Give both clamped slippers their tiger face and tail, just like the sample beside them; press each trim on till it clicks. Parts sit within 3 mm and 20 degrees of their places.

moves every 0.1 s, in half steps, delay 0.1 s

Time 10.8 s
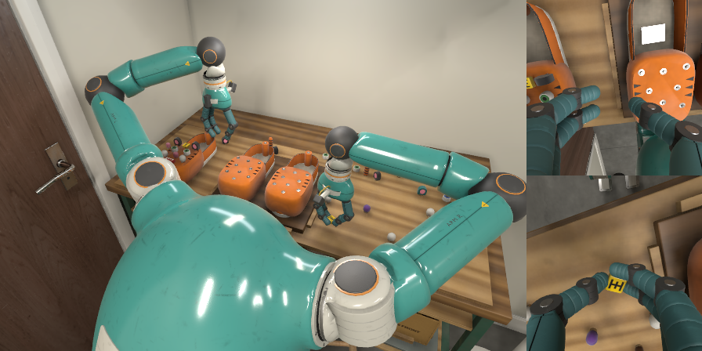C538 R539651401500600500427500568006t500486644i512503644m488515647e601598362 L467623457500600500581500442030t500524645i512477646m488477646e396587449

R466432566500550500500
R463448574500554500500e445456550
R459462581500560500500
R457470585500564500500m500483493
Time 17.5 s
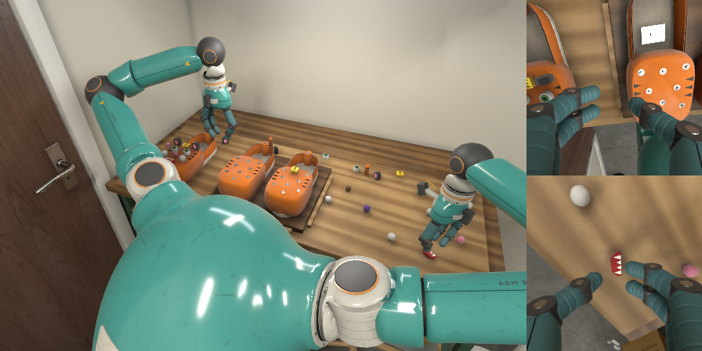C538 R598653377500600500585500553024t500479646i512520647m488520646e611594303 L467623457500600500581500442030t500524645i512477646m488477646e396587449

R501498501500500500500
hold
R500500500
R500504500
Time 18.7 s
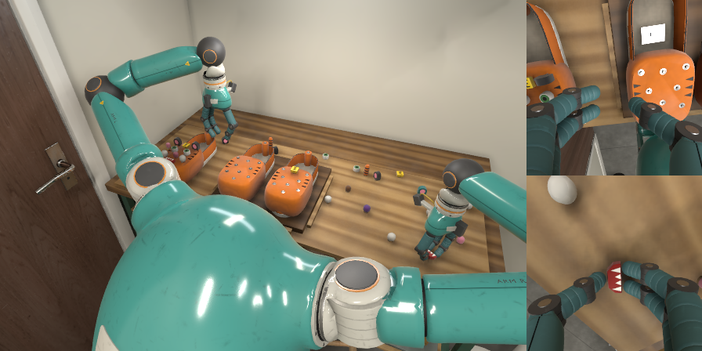C538 R598663377500600500586500552015t500484646i512515647m488516647e612596303 L467623457500600500581500442030t500524645i512477646m488477646e396587449

Rt500503500i500495500
Rt500506497i500495498m500496498
Rt500516492i500488494m500489494
Rt500526486i500481491m500482491
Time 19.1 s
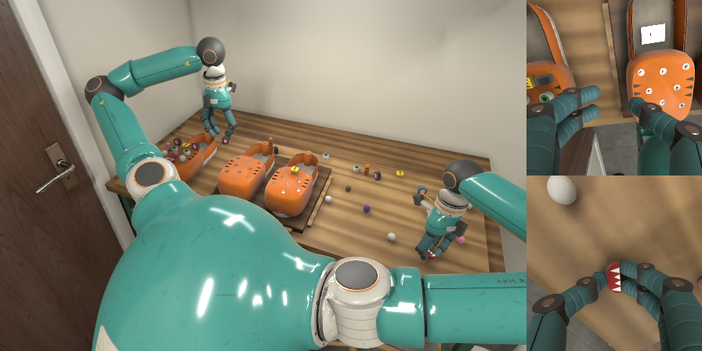C538 R598663377500600500586500552011t500485646i512513647m488514647e612596303 L467623457500600500581500442030t500524645i512477646m488477646e396587449

R497496503t500527485i500480490m500480490
R484478507500496500500m500480491
R467458515500492500500i500479490
R439456528500488500500t500525486
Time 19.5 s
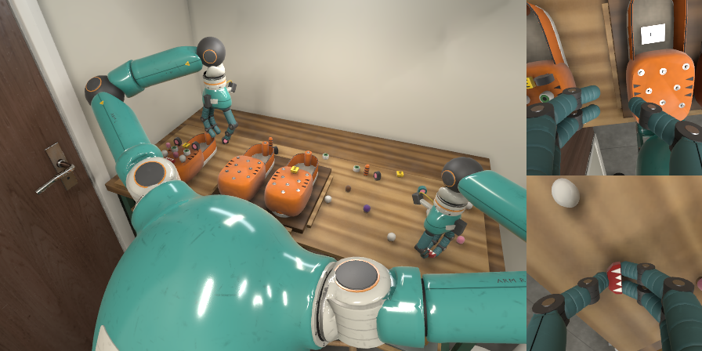C538 R595659378500600500585500553009t500487645i512513646m488513646e612595306 L467623457500600500581500442030t500524645i512477646m488477646e396587449

R414464538500484500500e504484565
R403470543500480500500e503482578
R404470545500480500500e497484589
R404472545499480501500e492484593
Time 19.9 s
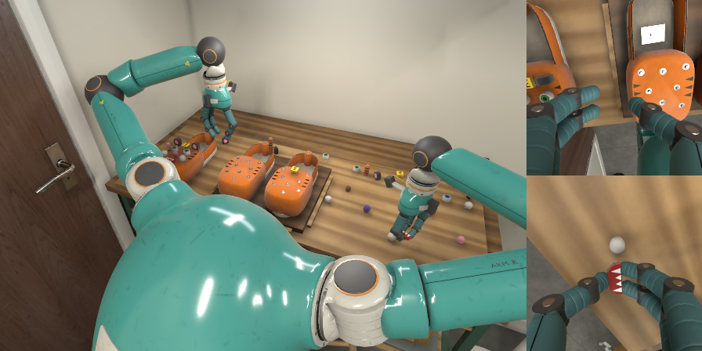C538 R577652386500600500577500564009t500487645i512513646m488513646e612592322 L467623457500600500581500442030t500524645i512477646m488477646e396587449

R403470543499480501500
R403470543501480501500
R403472543501480501500
R403470546500480500500
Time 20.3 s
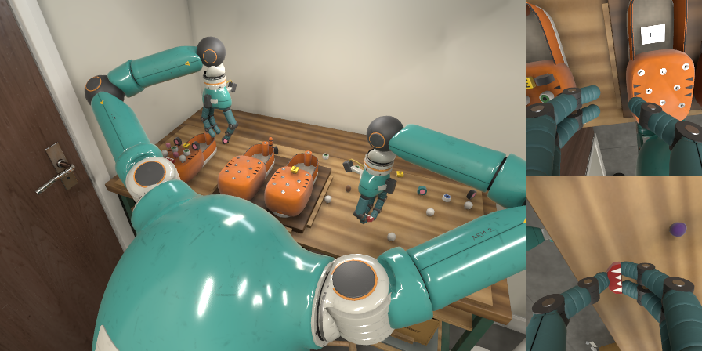C538 R555645395500600500567500575009t500487645i512513646m488513646e607588344 L467623457500600500581500442030t500524645i512477646m488477646e396587449

R403472546500482500500e447472595
R403472546501482501500
R403470543501480501500
R403470543501480501500
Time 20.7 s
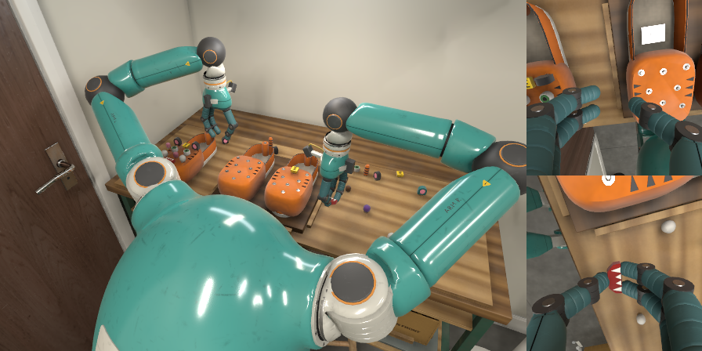C538 R534639405500600500555500583009t500487645i512513646m488513646e593582364 L467623457500600500581500442030t500524645i512477646m488477646e396587449

R406472543500480500500
R419476536499482501500
R439480528501488501500
R467490515501494501500
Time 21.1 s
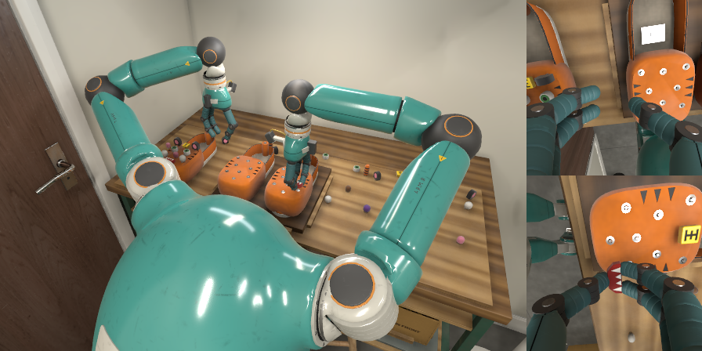C538 R514633413500600499543501590009t500487645i512513646m488513646e579580377 L467623457500600500581500442030t500524645i512477646m488477646e396587449

hold
hold
hold
R494510503500502500500
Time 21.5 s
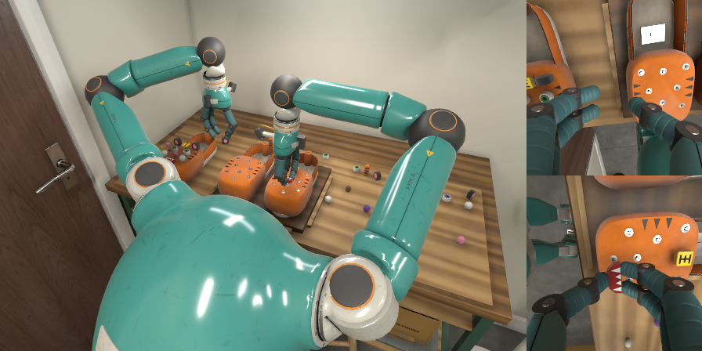C538 R512632414500600500542500591009t500487645i512513646m488513646e578580378 L467623457500600500581500442030t500524645i512477646m488477646e396587449

R489520503500506500500
R491528503
R497528500e500506503
R500522500
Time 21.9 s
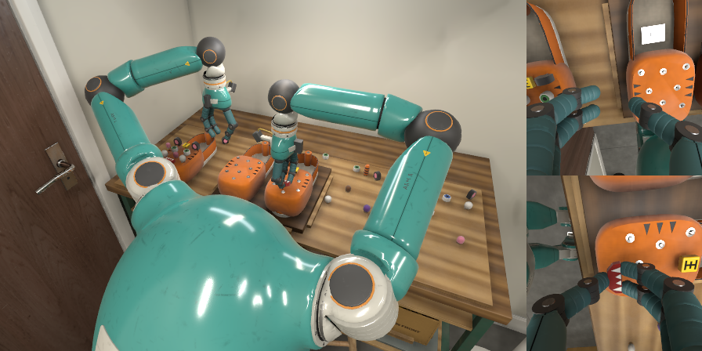C538 R510637414500600500544500590009t500487645i512513646m488513646e577581379 L467623457500600500581500442030t500524645i512477646m488477646e396587449

R500516500
R500514500
R500516500
R500520500
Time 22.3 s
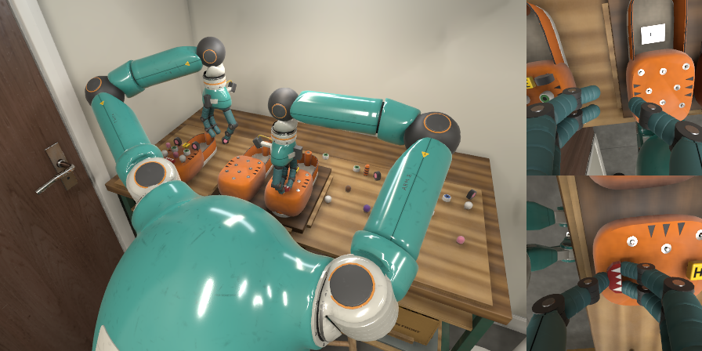C538 R510640414500600500544500590009t500487645i512513646m488513646e577582379 L467623457500600500581500442030t500524645i512477646m488477646e396587449

R500528500
R500528500
R501524501
R503510500
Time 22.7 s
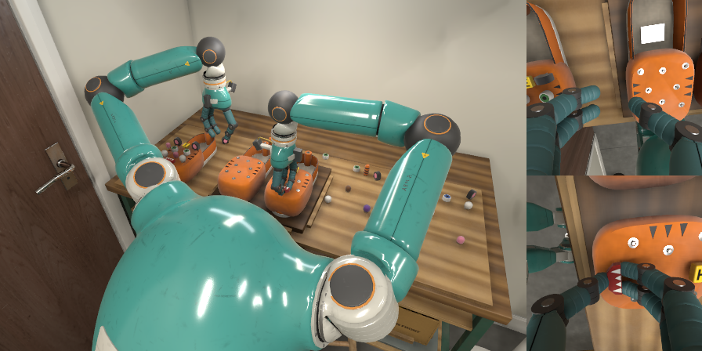C538 R510641414500600501544499590008t500487644i512512646m488513646e577583380 L467623457500600500581500442030t500524645i512477646m488477646e396587449

R503496500
R501494501
hold
hold
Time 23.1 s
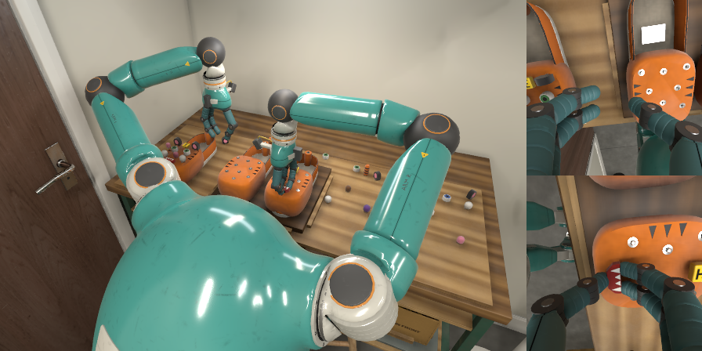C538 R510641414500600500544500590009t500487645i512512646m488513646e577583380 L467623457500600500581500442030t500524645i512477646m488477646e396587449

hold
R501498499t500520491i500485494m500485494
R501500499t500507497i500495498m500495498
Rt500499500i500501500m500501500
Rt500498500i500502500m500502500
Rt500497500i500503500m500503500
hold
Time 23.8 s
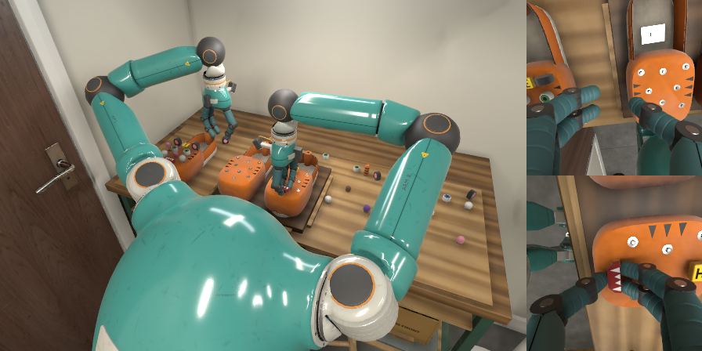C538 R510640414500600500544500590014t500484645i512515646m488515646e577583380 L467623457500600500581500442030t500524645i512477646m488477646e396587449

R500498500
R500488500i500501500
R504476502t500498500i500503500m500502500
R528476498500508500500t500497500m500502500
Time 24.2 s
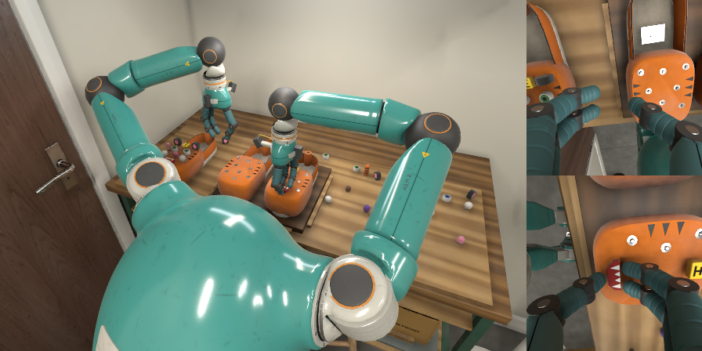C538 R511638414500600500544500590017t500482645i512517646m488517646e577582379 L467623457500600500581500442030t500524645i512477646m488477646e396587449

R557484496500518500500
R582498496500524500500
R595510495500528500500e559506446
R601516495500530500500t500504499i500498499m500498499
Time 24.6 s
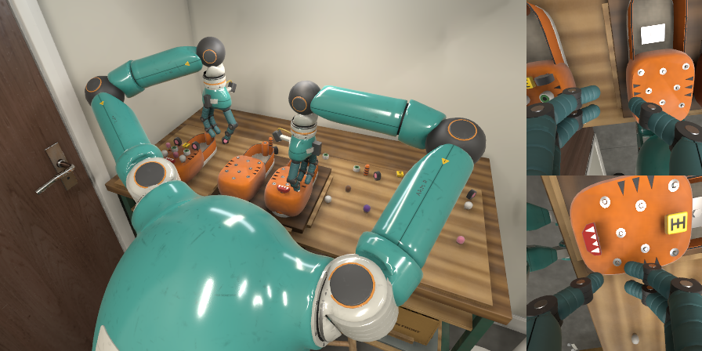C538 R527637414500600500558500581022t500480645i512519646m488519646e588582370 L467623457500600500581500442030t500524645i512477646m488477646e396587449

R599518497500530500500t500505499i500496499m500496499
R598520495500528500500t500504499i500497499m500497499
R598518495499528499500t500499500i500500501m500501500
R599518494499530499500t500496501i500503501m500503501
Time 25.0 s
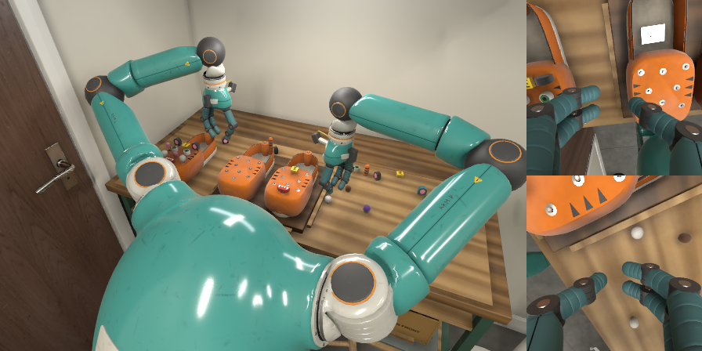C538 R549641413500600500575500566015t500484644i512516646m488516645e600586358 L467623457500600500581500442030t500524645i512477646m488477646e396587449

R601518495500530500500
R599518497501528499500e527510450
R599516497501530499500e521504452
R598516495500530500500
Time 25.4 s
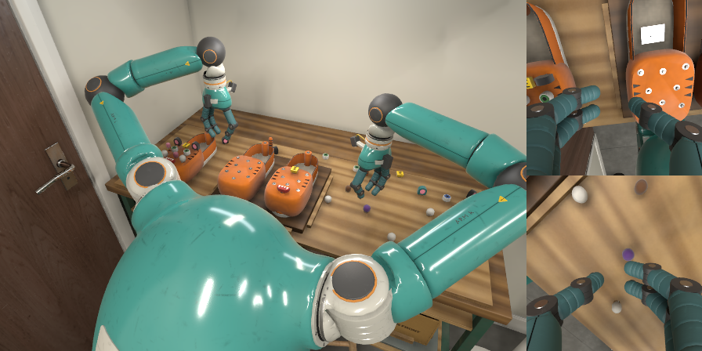C538 R571645412500600500588500548022t500480645i512519646m488519646e606589346 L467623457500600500581500442030t500524645i512477646m488477646e396587449

R601518495500530500500
R601520495499528499500
R598518495499528499500
R598518495500530500500
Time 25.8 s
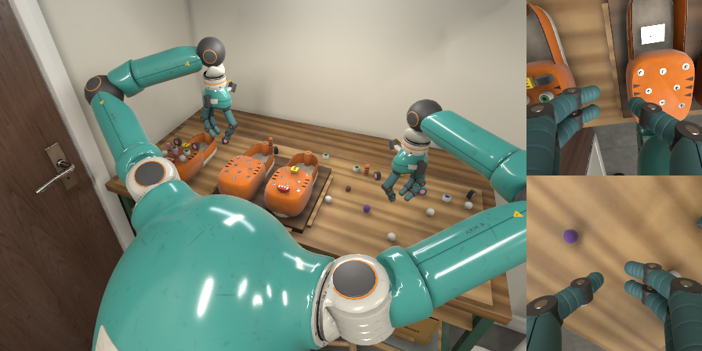C538 R593649412500600500596501527022t500480645i512519646m488519646e610593339 L467623457500600500581500442030t500524645i512477646m488477646e396587449

R595516495501528499500
R582514496501524499500
R561510497500518500500
R533506499499510499500
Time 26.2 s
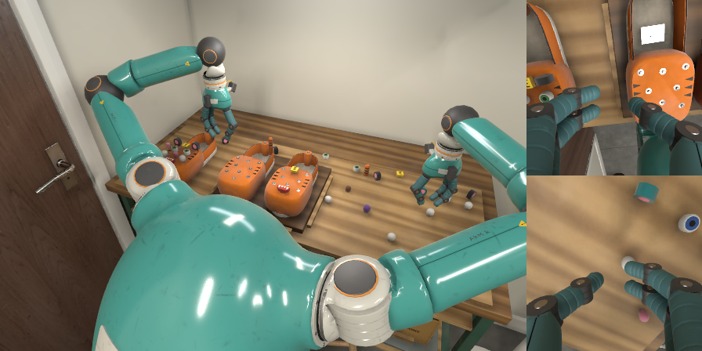C538 R611652411499600500600501509022t500480645i512519646m488519646e611595336 L467623457500600500581500442030t500524645i512477646m488477646e396587449

hold
hold
hold
hold
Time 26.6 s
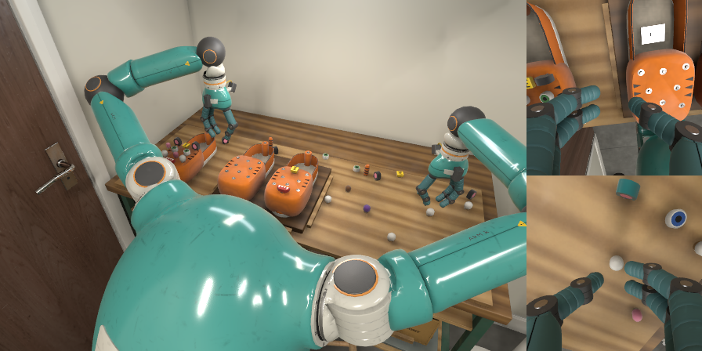C538 R612652411500600499600500508022t500480645i512519646m488519646e611596336 L467623457500600500581500442030t500524645i512477646m488477646e396587449

R500518503e499498499
R501536504
R500542503
R500538500t500504500i500496500m500496500
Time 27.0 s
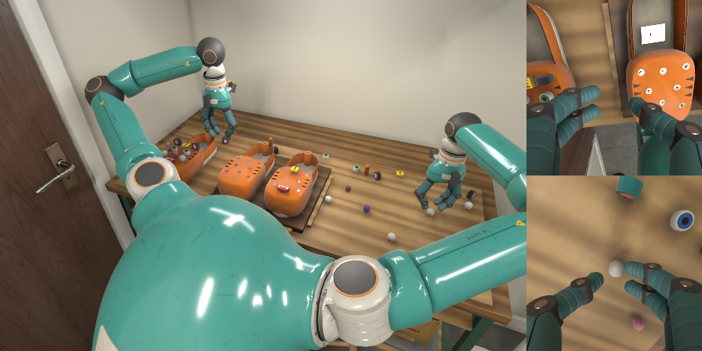C538 R612658412500600500600500508022t500480645i512519646m488519646e612597337 L467623457500600500581500442030t500524645i512477646m488477646e396587449

R500526500i500495500
R500512500t500504500m500495500
R500504500t500504500i500495500m500495500
R500502500t500504500i500495500m500495500
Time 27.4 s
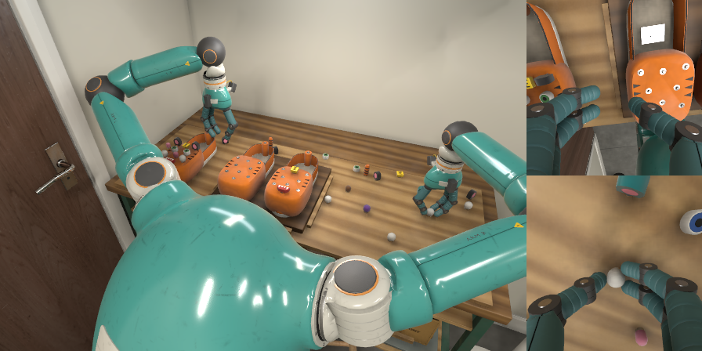C538 R612662412500600500600500508013t500484645i512514647m488514647e612598337 L467623457500600500581500442030t500524645i512477646m488477646e396587449

Rt500499500i500495500m500499500
Rt500502499i500499499m500498499
Rt500506497i500497498m500496498
Rt500510497i500496498m500494498
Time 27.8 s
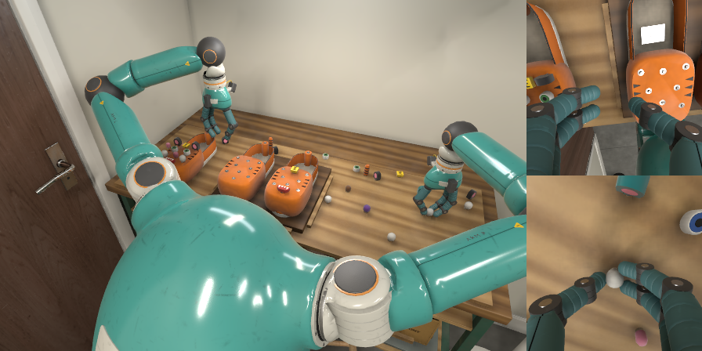C538 R612662412500600500600500508011t500484645i512513646m488513646e612598337 L467623457500600500581500442030t500524645i512477646m488477646e396587449

Rt500507497m500496498
Rt500506498m500495498
R497496500i500495498
R483478502500494500500t500506498
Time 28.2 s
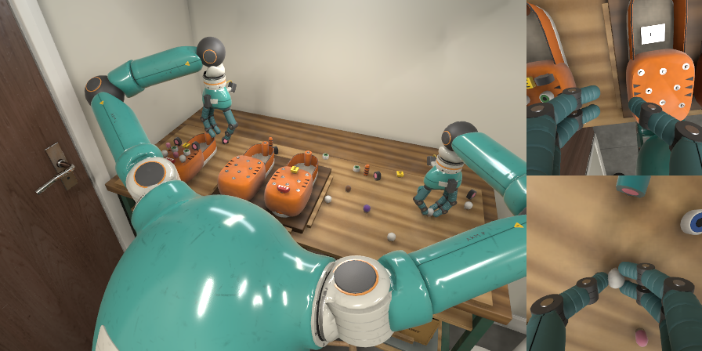C538 R612662412500600499600500508009t500486645i512512646m488513646e612598337 L467623457500600500581500442030t500524645i512477646m488477646e396587449

R463458505501488501500
R432456507500480500500
R408464511500472500500m500494498
R395472515500468500500
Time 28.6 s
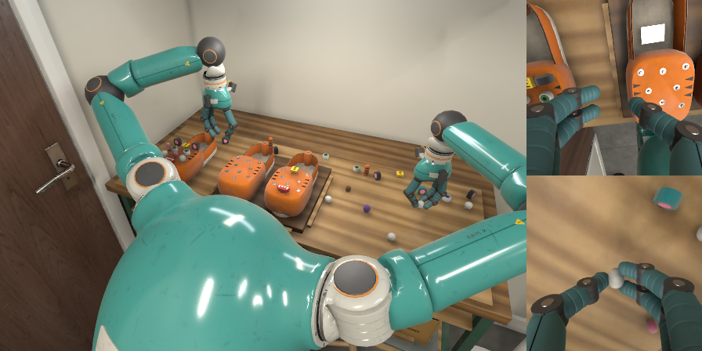C538 R598653413500600500597500522008t500487645i512512646m488512646e610595339 L467623457500600500581500442030t500524645i512477646m488477646e396587449

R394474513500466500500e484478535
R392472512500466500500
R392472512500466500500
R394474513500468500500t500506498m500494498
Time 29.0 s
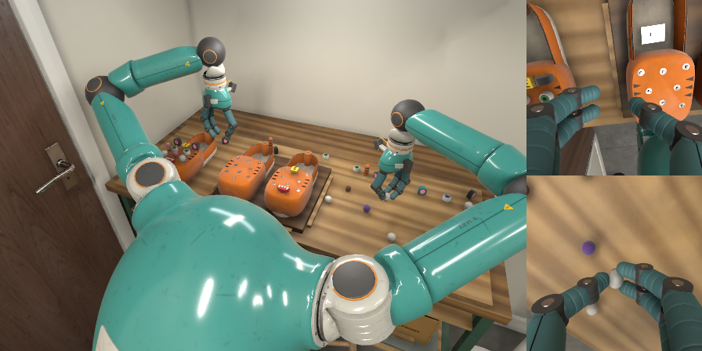C538 R574647415501600500589499546007t500487645i512510645m488512646e606591347 L467623457500600500581500442030t500524645i512477646m488477646e396587449

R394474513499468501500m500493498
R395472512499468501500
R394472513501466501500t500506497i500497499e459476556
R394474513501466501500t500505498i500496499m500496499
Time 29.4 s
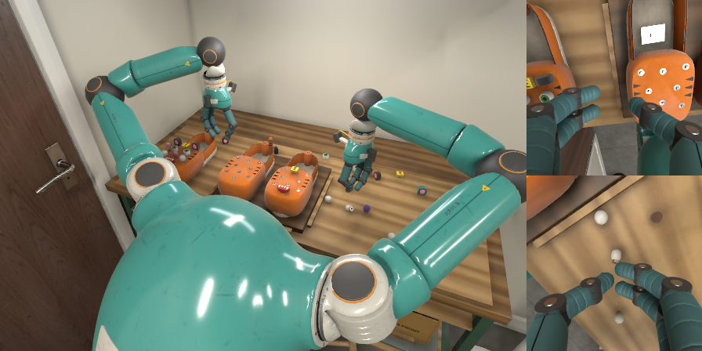C538 R551641418501600500574500567000t500492643i512508645m488506644e599587360 L467623457500600500581500442030t500524645i512477646m488477646e396587449

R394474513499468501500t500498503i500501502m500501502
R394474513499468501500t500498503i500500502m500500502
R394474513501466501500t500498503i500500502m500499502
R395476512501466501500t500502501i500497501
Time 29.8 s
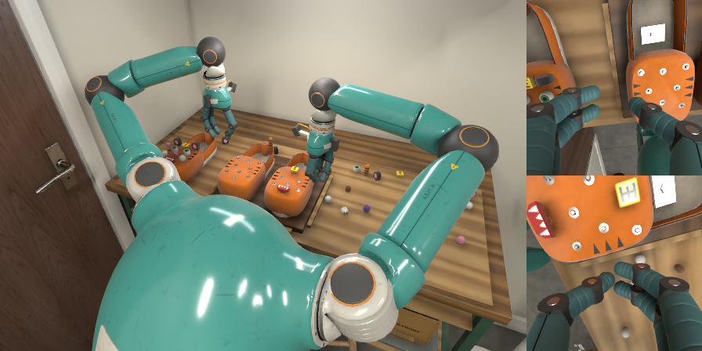C538 R527636420500600500555500583000t500491645i512508646m488506646e586583373 L467623457500600500581500442030t500524645i512477646m488477646e396587449

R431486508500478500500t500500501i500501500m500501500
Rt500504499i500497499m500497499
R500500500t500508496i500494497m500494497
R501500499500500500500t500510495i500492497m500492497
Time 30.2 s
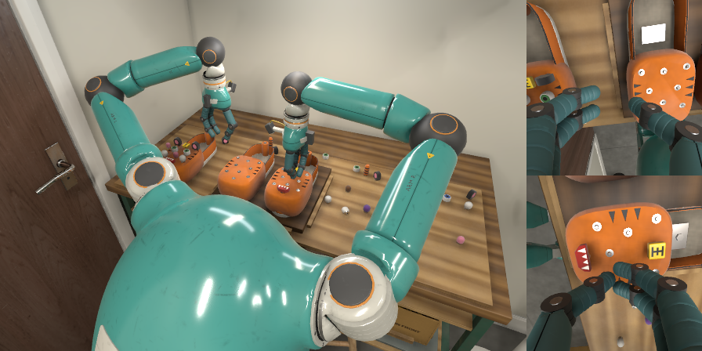C538 R518634421500600500547500588000t500494645i512506646m488504646e579582378 L467623457500600500581500442030t500524645i512477646m488477646e396587449

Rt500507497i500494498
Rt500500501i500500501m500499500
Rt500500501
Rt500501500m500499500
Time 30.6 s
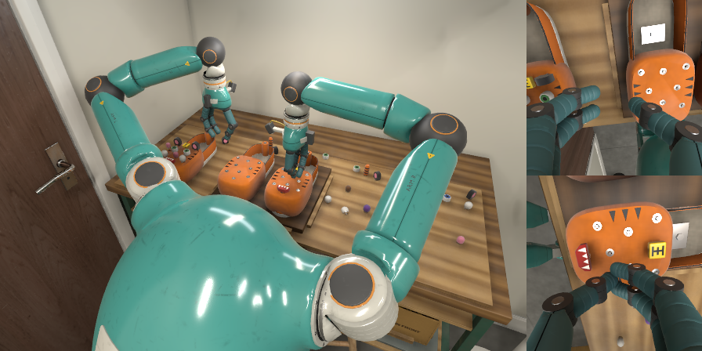C538 R518634421501600500546500589000t500495645i512505646m488504646e579582378 L467623457500600500581500442030t500524645i512477646m488477646e396587449

R513504499500510500500t500499500i500501500m500501500
R533510496501526501500t500495500i500504500m500504500
R555518494501542501500t500501500i500499500m500499500
R572526492500554500500t500505498i500496499m500496499
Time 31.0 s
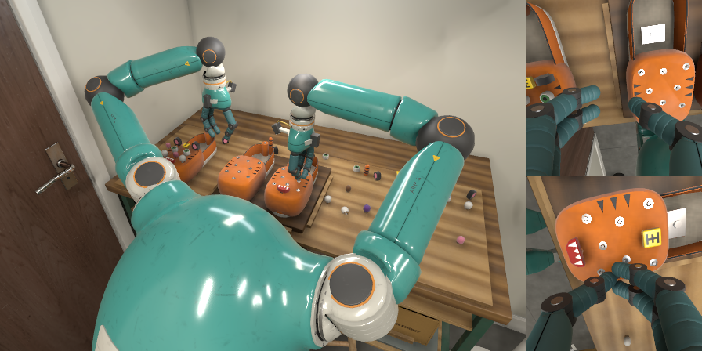C538 R525636420500600500562500579000t500492645i512507646m488506646e584583374 L467623457500600500581500442030t500524645i512477646m488477646e396587449

R578532492500562500500t500510497i500492498m500493498
R579540490500564500500t500510496i500492497m500493497
R578546489500562500500t500506497i500496498m500496498e543512453
R578550492500562500500t500495499i500506499m500506499
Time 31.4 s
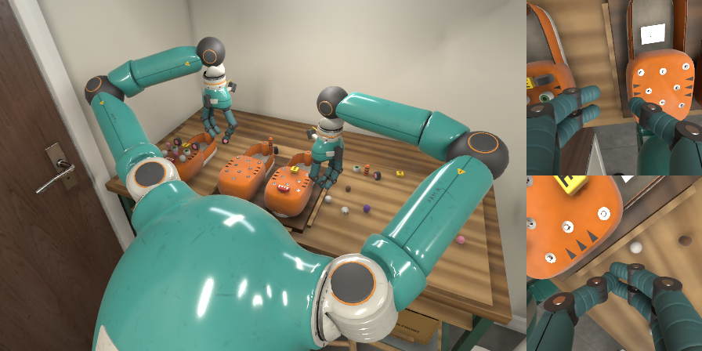C538 R542644419500600500591500542000t500496645i512504646m488503646e595586364 L467623457500600500581500442030t500524645i512477646m488477646e396587449

R568546493500554500500t500484501i500515501m500515501
R555538494500542500500t500482501i500517501m500517501
R534522495500526500500
R514508497
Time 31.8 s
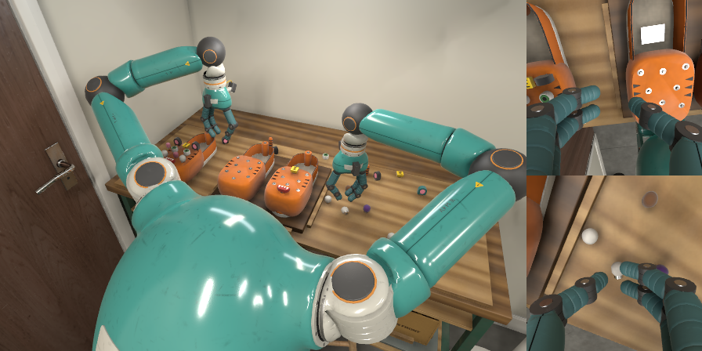C538 R554652417499600500599500511021t500480645i512518647m488518647e601589358 L467623457500600500581500442030t500524645i512477646m488477646e396587449

hold
hold
R499502501
R497504500500488500500
R497510500499474499500
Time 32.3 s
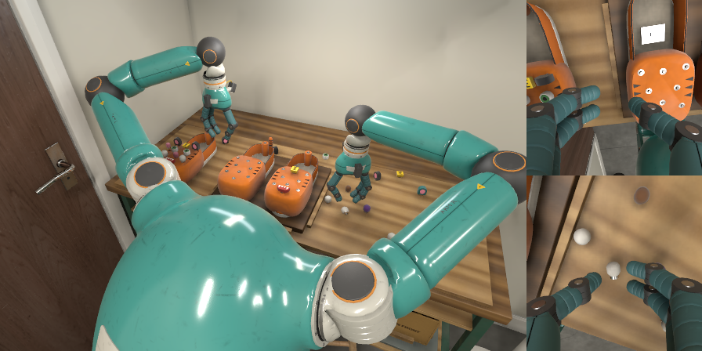C538 R554653417500600500599500511026t500478645i512521647m488521647e601590358 L467623457500600500581500442030t500524645i512477646m488477646e396587449

R497514500499462499500
R496516501500456500500
R496514498500460500500
R497512500500470500500
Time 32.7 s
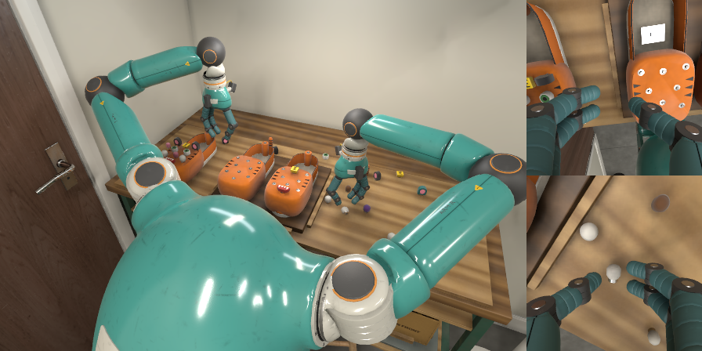C538 R554656417500600500592500539026t500478645i512521647m488521647e601593359 L467623457500600500581500442030t500524645i512477646m488477646e396587449

R500520500500484500500
R500528500e501506501
R500526500
R500518500
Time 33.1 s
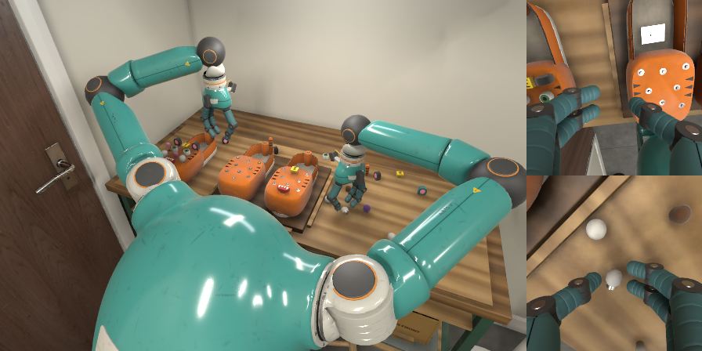C538 R553660417500600500588500548026t500478645i512521647m488521647e601594360 L467623457500600500581500442030t500524645i512477646m488477646e396587449

R500514500
R500508500t500504500i500495500m500495500
Rt500505500i500494500m500494500
Rt500505500
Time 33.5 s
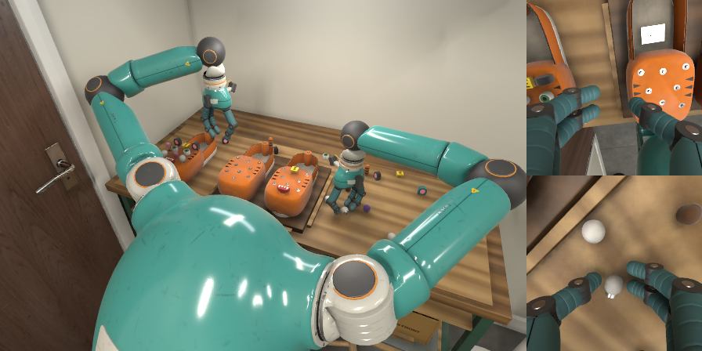C538 R554663417500600500588500548023t500479645i512520647m488519647e601596360 L467623457500600500581500442030t500524645i512477646m488477646e396587449

Rt500505500i500494500m500494500
Rt500505500i500494500m500494500
Rt500502500i500494500m500497500
Rt500499500i500494500m500499500
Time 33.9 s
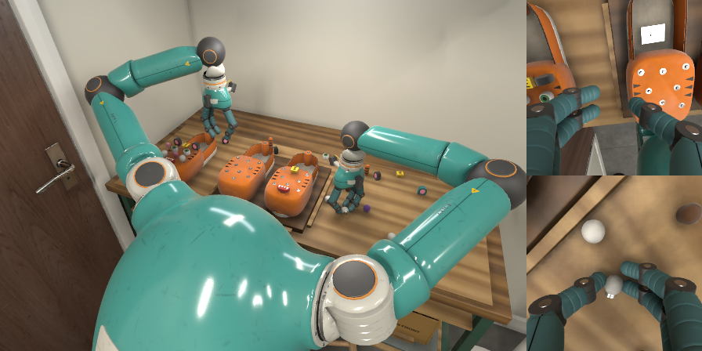C538 R554663417500600500588500548013t500484646i512513647m488515648e601595360 L467623457500600500581500442030t500524645i512477646m488477646e396587449

Ri500494500m500499499
Ri500494500
Rt500504499i500498499m500496499
Rt500510497i500496498m500492498
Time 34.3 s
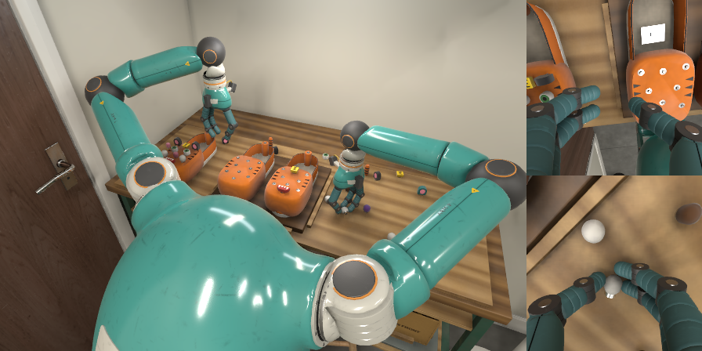C538 R554663417500600500588500548011t500482646i512507647m488514647e601596360 L467623457500600500581500442030t500524645i512477646m488477646e396587449

Rt500514495i500494496m500489496
Rt500513494i500493496m500488495
Rt500512495i500494497m500486495
Rt500510496
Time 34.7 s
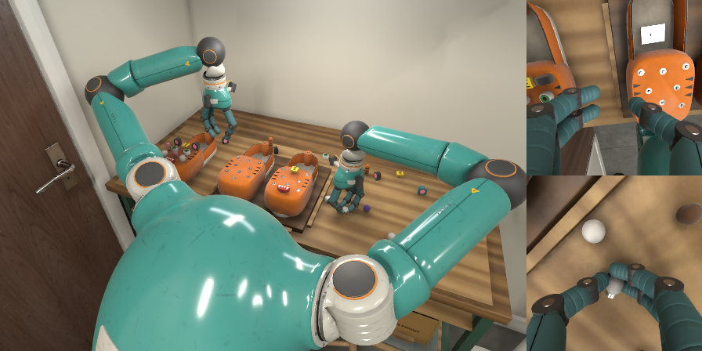C538 R553663417500600500588500548002t500488644i512501643m488514647e601596360 L467623457500600500581500442030t500524645i512477646m488477646e396587449

hold
Rt500508497
R500496500
R497476497500496500500
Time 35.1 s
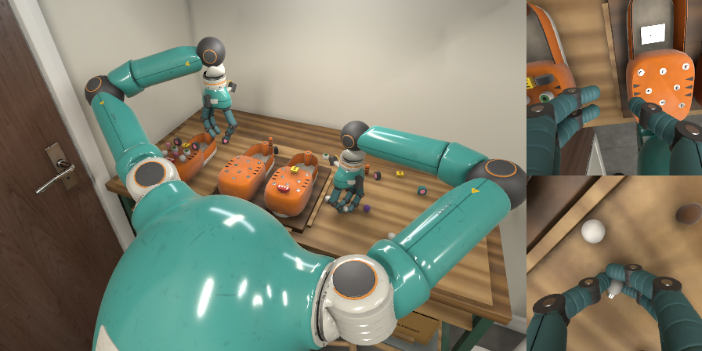C538 R553663417500600500588500548000t500489644i512499643m488513647e601595360 L467623457500600500581500442030t500524645i512477646m488477646e396587449

R492450491500488500500
R482432476500468500500
R473426463500452500500
R473438460500452500500
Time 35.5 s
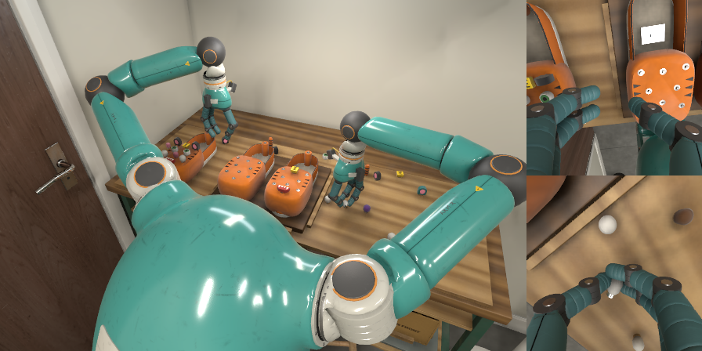C538 R551651414500600500578500562000t500489644i512499643m488513647e601590357 L467623457500600500581500442030t500524645i512477646m488477646e396587449

R478456468500460500500
R489476483499476501500m500486495
hold
R499500501500500500500
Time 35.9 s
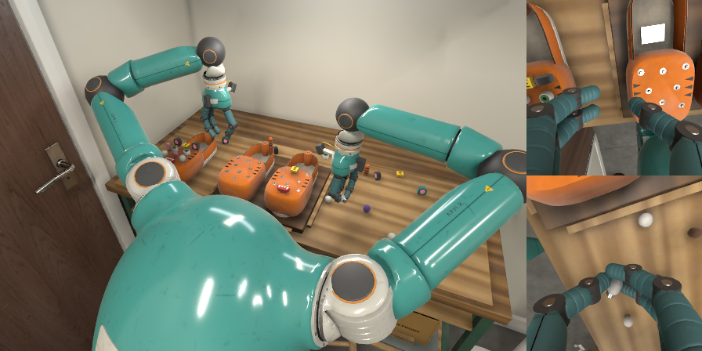C538 R547643408500600500561500579000t500489644i512499643m488512647e601587356 L467623457500600500581500442030t500524645i512477646m488477646e396587449

hold
hold
R501502499507500504500
R501506499515500510500
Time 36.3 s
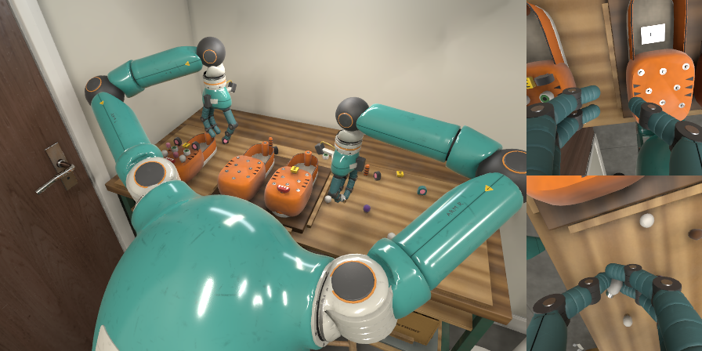C538 R547643408500600501561499579000t500489644i512499643m488512647e602588355 L467623457500600500581500442030t500524645i512477646m488477646e396587449

R503508497522500515500e529510447
R503510497528502518500
R503510497531502518500
R503510497529500519500
